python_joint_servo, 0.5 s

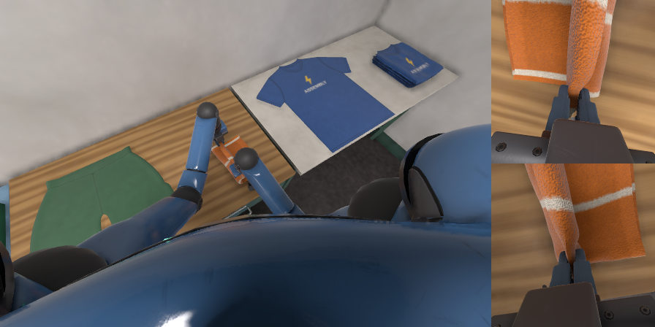R joints -30 -6 123 -5 -102 9, 395 -53 247, 26 6 -96, 34 -94 3, 8. L joints -21 25 83 2 -103 -138, 561 17 247, 6 -7 -100, -34 94 -9, 14. Torso joints 695. Base. Camera 90 -13 959, 42 -9 -90, -20 -98 0
right.servo_j([-0.527, -0.109, 2.141, -0.081, -1.776, 0.148])
right.gripper.move(0.008)
left.servo_j([-0.373, 0.441, 1.445, 0.043, -1.802, -2.409])
left.gripper.move(0.014)
torso.move(0.695)
base.move(0.000, 0.000, 0.000)

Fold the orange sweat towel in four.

right.servo_j([-0.312, -0.098, 2.082, 0.059, -1.766, -0.013])
right.gripper.move(0.004)
left.servo_j([-0.457, 0.549, 1.215, -0.015, -1.700, -2.334])
left.gripper.move(0.007)
